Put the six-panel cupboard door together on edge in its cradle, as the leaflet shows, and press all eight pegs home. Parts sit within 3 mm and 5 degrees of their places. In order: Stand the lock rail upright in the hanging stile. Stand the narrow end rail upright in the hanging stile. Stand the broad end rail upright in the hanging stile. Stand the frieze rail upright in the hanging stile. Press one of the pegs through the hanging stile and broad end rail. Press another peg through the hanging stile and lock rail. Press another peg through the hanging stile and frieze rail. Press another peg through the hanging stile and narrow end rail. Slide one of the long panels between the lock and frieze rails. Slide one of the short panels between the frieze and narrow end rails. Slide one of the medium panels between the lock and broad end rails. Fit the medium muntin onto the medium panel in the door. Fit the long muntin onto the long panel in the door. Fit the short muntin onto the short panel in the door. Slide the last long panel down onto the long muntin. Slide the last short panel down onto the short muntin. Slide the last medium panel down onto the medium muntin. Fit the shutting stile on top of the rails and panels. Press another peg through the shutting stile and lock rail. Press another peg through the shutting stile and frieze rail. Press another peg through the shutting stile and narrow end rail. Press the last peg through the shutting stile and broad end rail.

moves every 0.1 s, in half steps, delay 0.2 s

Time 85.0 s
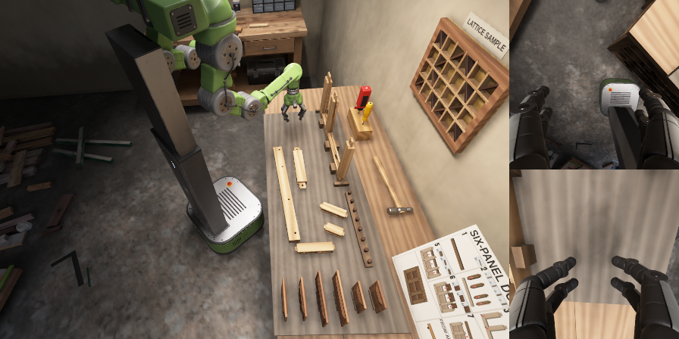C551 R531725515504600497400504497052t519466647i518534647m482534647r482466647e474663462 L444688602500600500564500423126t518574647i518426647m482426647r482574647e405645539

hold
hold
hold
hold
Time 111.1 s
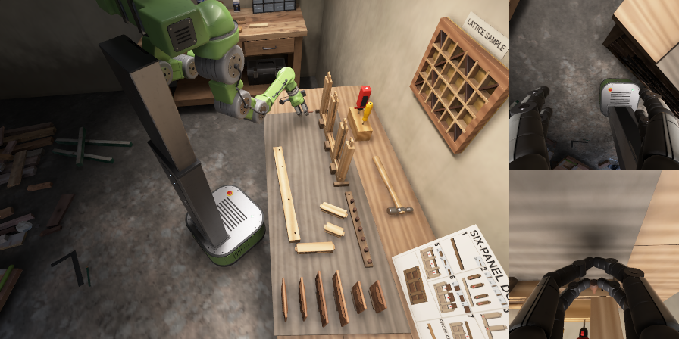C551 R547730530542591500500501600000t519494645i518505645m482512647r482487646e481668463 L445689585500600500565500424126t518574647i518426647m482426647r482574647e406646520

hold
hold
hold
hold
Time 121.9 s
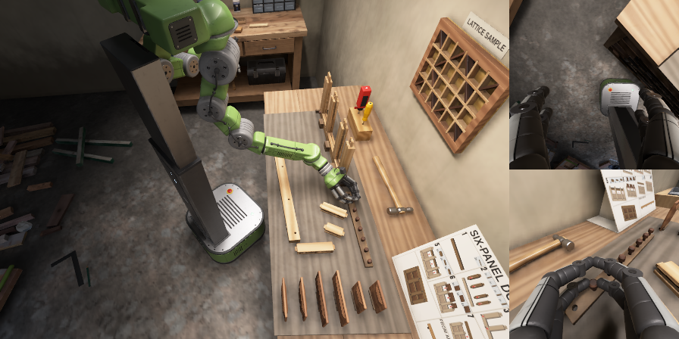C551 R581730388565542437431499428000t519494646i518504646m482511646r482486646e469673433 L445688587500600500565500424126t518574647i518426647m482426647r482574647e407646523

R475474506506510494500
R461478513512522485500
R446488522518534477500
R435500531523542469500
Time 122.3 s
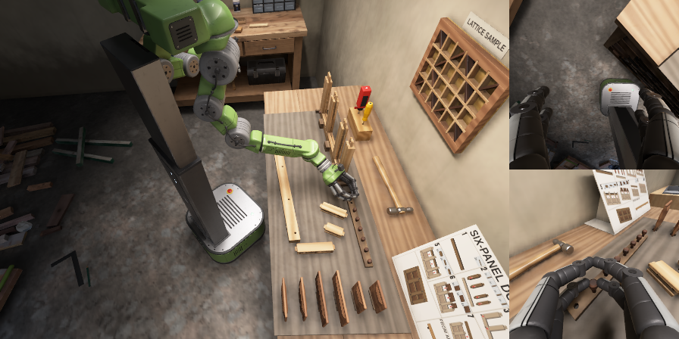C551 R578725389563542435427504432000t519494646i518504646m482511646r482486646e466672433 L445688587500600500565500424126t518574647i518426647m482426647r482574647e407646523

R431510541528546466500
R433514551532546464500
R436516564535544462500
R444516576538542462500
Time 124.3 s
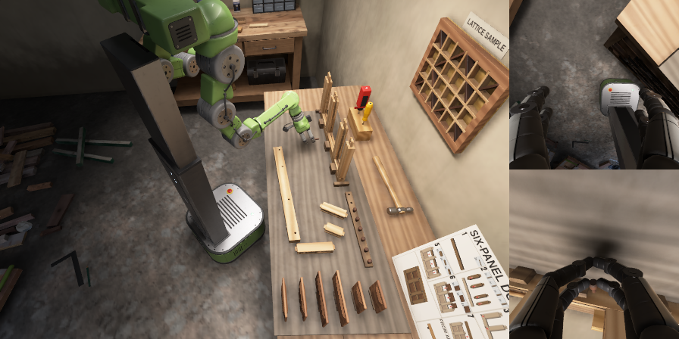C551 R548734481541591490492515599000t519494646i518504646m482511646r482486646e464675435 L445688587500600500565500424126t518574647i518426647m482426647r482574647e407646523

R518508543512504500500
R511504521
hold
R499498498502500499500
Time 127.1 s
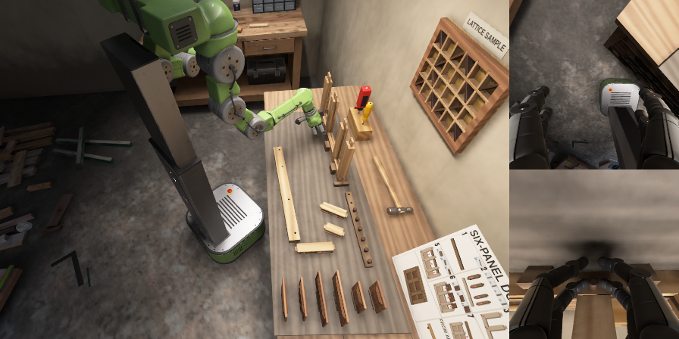C551 R565736494542591500499500600012t519485646i518513646m482516646r482484647e478674446 L445688587500600500565500424126t518574647i518426647m482426647r482574647e407646523

Rr500499500
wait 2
R490498499r500501500
R478494499
R464482499
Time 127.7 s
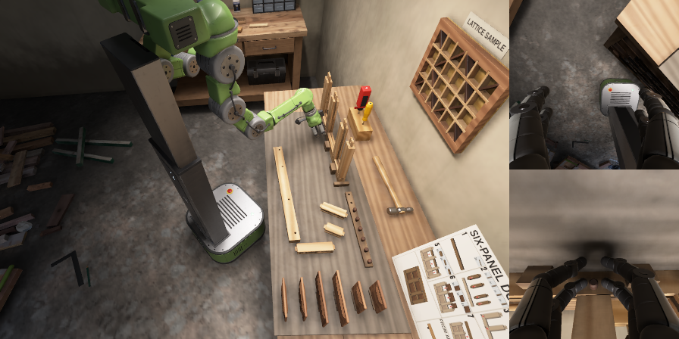C551 R565736494542591500499500600020t519482646i518518647m482518646r482481647e478674446 L445688587500600500565500424126t518574647i518426647m482426647r482574647e406646523

R453472496t500499500i500501500r500499500
R456468497r500499500
R468474499
R483486499
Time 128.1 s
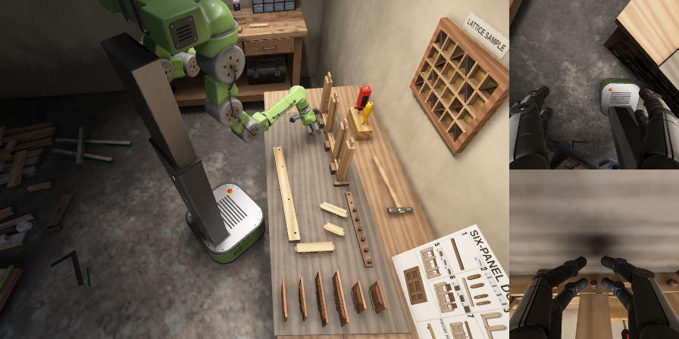C551 R556732494542591500499500600020t519482646i518518647m482518646r482482647e473675443 L445688587500600500565500424126t518574647i518426647m482426647r482574647e406646523

hold
hold
hold
R499498498
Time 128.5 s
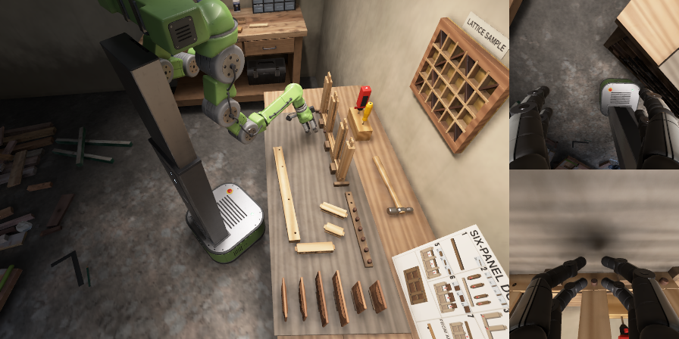C551 R553730494542591500499500600021t519481646i518519647m482518646r482481647e471675441 L445688587500600500565500424126t518574647i518426647m482426647r482574647e407646523

B496494498
B487484495
B478473492
B472465489
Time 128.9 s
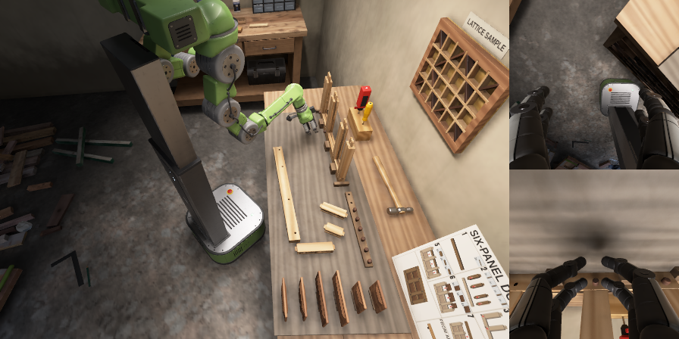C551 R553730492542591499499501600021t519481646i518519647m482518646r482481647e471675440 L445689586500600499565500424126t518574647i518426647m482426647r482574647e407646522

B467458487
B463454486
B462453486
B465456487
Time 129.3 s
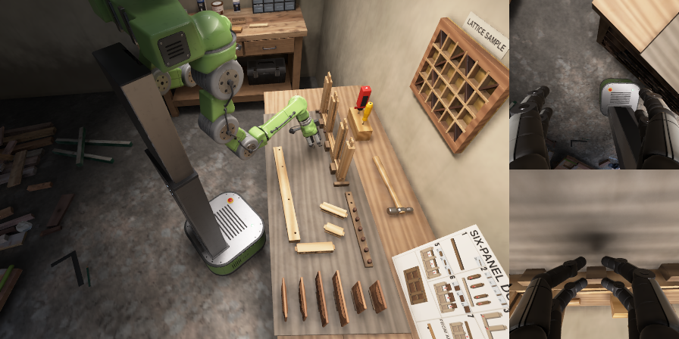C551 R555729465542591498503500600021t519481646i518519647m482518646r482481647e470675419 L450688562500600500562500421126t518574647i518426647m482426647r482574647e409646503

B470462488
B475469490
B483478493
B492490497
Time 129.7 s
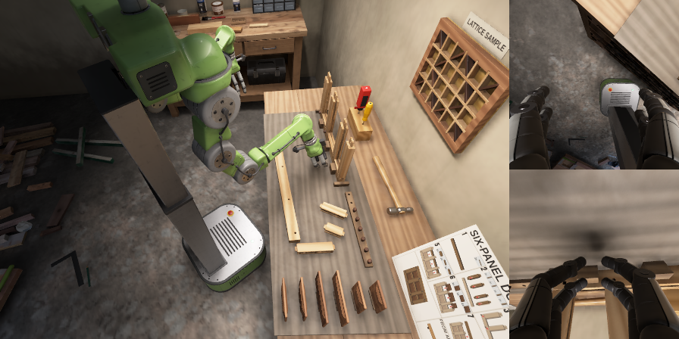C551 R556729436542591497507500600021t519481646i518519647m482518646r482481647e470675393 L455688536500600500559500419126t518574647i518426647m482426647r482574647e412646479

hold
hold
hold
hold
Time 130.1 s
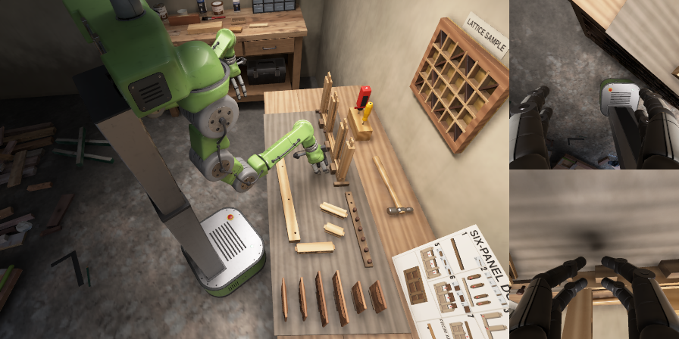C551 R556729430542591497508500600021t519481646i518519647m482518646r482481647e469675385 L455688531500600500558500419126t518574647i518426647m482426647r482574647e412646472

hold
hold
hold
hold
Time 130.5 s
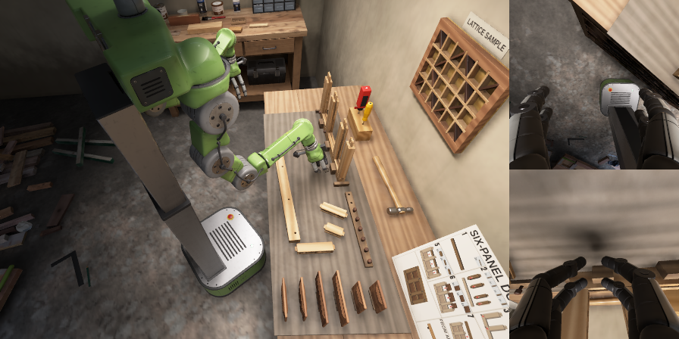C551 R556730431542591496508501600021t519481646i518519647m482518646r482481647e469675385 L456689533500600500558500419126t518574647i518426647m482426647r482574647e412646472

hold
R499498498494494501500
R498498489486486504500
R499498479476476510500
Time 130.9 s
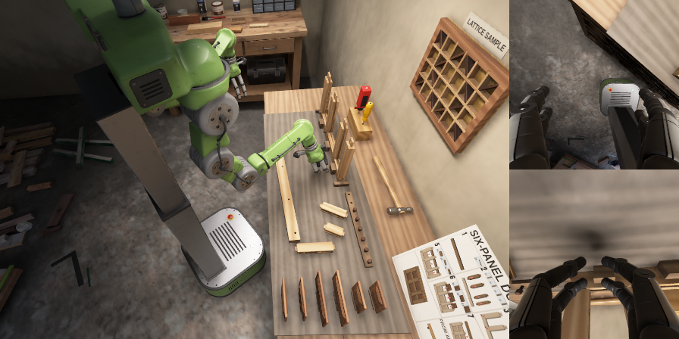C551 R556729430542591496508500600021t519481646i518519647m482518646r482481647e469675385 L456688532500600500558500419126t518574647i518426647m482426647r482574647e412646472

R500498469466466514500
R499498461461460517500
R500496455460458518500
R502496451458456519500
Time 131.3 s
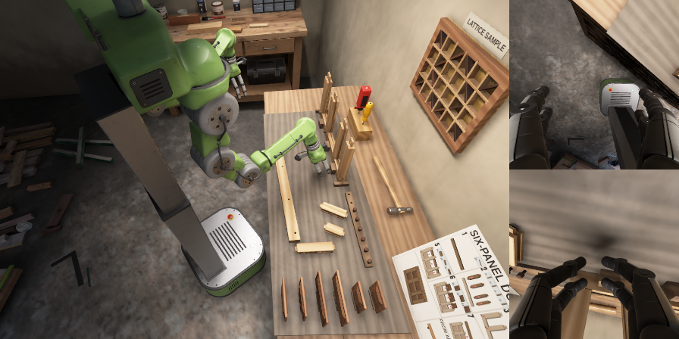C551 R556729425536592486485521597022t519481646i518519647m482518646r482481647e471674387 L456688532500600500558500419126t518574647i518426647m482426647r482574647e412646472

R504496450459454521500
R506496446459454521500
R509496443459454521500
R513494445461454520500
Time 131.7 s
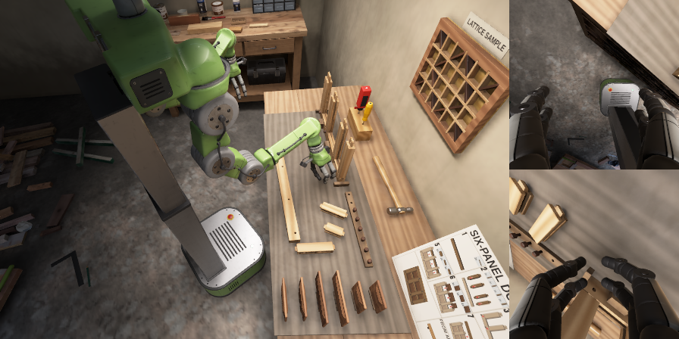C551 R556729414530590469450543575022t519481646i518519647m482518646r482481647e475672388 L456688532500600500558500419126t518574647i518426647m482426647r482574647e412646472

R515494445461454520500
R520494445459454521500
R525492446459454521500
R531492448459456521500
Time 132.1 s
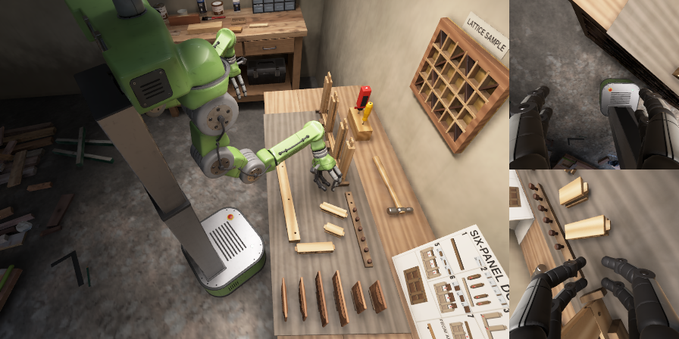C551 R560728401530583453422550537022t519481646i518519647m482518646r482481647e476670388 L456688532500600500558500419126t518574647i518426647m482426647r482574647e412646472

R534492448458456519500
R537492453458456519500
R538492455457458518500
R540492458454460517500
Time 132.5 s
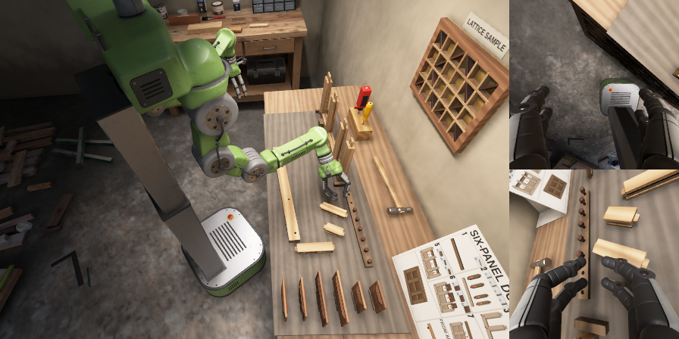C551 R567726390536571440409541493022t519481646i518519647m482518646r482481647e478669389 L456688532500600500558500419126t518574647i518426647m482426647r482574647e412646472

R540494463454460517500
R536496468454464517500
R531498474457470515500
R520500483467478511500
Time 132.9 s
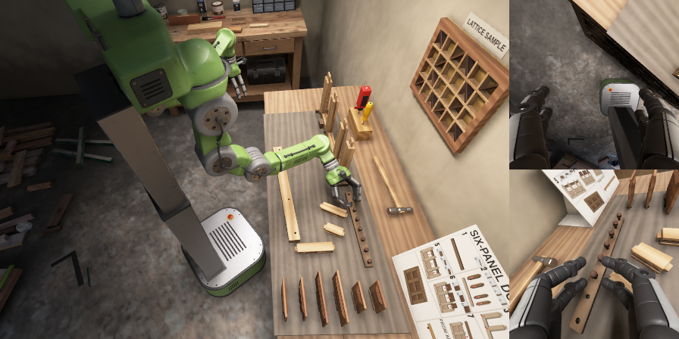C551 R577724380547555431412518455022t519481646i518519647m482518646r482481647e481669389 L456688532500600500558500419126t518574647i518426647m482426647r482574647e412646471

R509502492478486507500
R502500496489492502500
R499500498
hold
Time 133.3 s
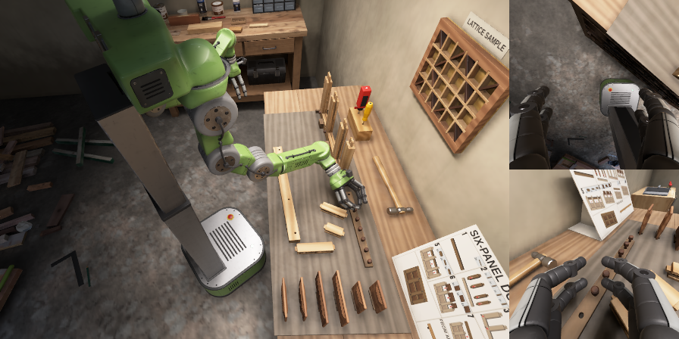C551 R581724377553543427419500441022t519481646i518519647m482518646r482481647e484669390 L456688532500600500558500419126t518574647i518426647m482426647r482574647e412646471

hold
R499512498
R500526500
R500526500
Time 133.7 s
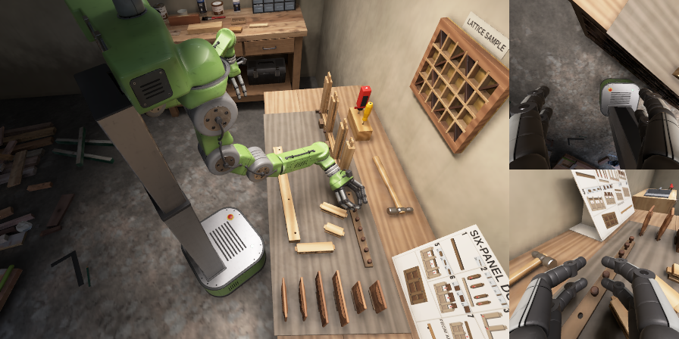C551 R581724377554542427420500440022t519481646i518519647m482518646r482481647e483670390 L456688532500600500558500419126t518574647i518426647m482426647r482574647e412646471

R497522499
R496514498
hold
hold
